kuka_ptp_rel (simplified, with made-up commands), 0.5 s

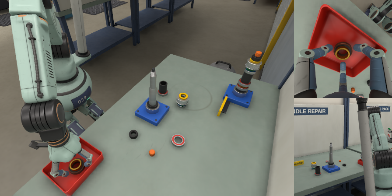R joints 42 28 100 11 45 -136, 357 -338 33, 0 0 -100, 5 100 0, 61, tips 0 -39 146, 34 19 146, -33 19 146. Torso joints 162. Base. Camera 708 -458 597, -35 64 -68, 88 48 0

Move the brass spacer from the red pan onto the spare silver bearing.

PTP_REL {A1 -0.02, A2 0.22, A3 0.00, A4 0.04, A5 -0.20, A6 -0.03}
GRIP(22.0)
SET_thumb({thumb_x 0.0, thumb_y 8.3, thumb_z 0.0})
SET_index({index_x -8.7, index_y -4.7, index_z -0.9})
SET_middle({middle_x 8.4, middle_y -4.5, middle_z -0.9})
